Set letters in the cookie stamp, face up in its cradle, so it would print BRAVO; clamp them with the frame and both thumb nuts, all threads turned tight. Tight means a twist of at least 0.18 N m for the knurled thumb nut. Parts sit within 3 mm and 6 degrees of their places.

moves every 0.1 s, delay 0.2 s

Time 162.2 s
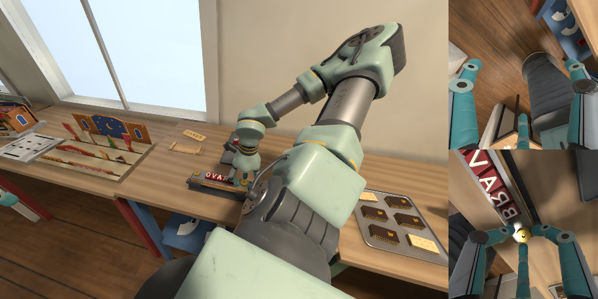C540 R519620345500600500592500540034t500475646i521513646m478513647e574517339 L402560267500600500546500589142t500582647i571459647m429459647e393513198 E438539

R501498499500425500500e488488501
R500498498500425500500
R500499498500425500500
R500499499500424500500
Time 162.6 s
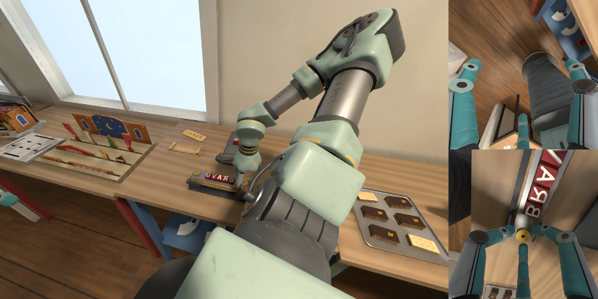C540 R519620346500600500537500593034t500475646i521513646m478513647e570513339 L402560267500600500546500589142t500582647i571459647m429459647e393513198 E438539

R500499499500424500500
R501499499500425500500
R501498499500429500500
R501498498500447500500
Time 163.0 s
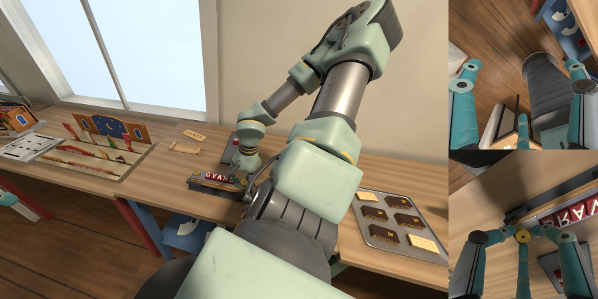C540 R518620346500600500460500592034t500475646i521513646m478513647e565509339 L402559267500600500546500589142t500582647i571459647m429459647e393513198 E438539

R500498499500468500500
hold
R500499499500495500500
hold
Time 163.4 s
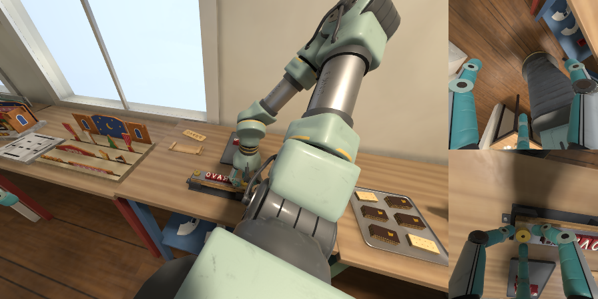C540 R519620345500600500418500558034t500475646i521513646m478513647e561505339 L402559267500600500546500589142t500582647i571459647m429459647e393513199 E438539

R501499498
Rt500504500i497498500m504498500
R501499498500501500500m505497500
R501499498500502500500t500505500i497498500
R501499498500509500500i496498500m503498500
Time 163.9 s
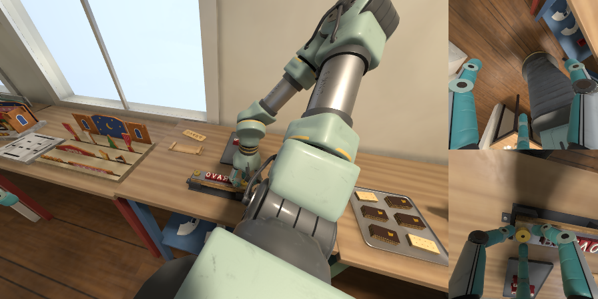C540 R519620346500600500417500556033t500476646i521512646m479512647e561505339 L402559267500600500546500589142t500582647i571459647m429459647e393513198 E438539

R501500499500518500500t500503499i496497499m505497498
R501500499500536500500t500508496i490494495m511493494
R501499499500553500500
R500499498500566500500i491496495
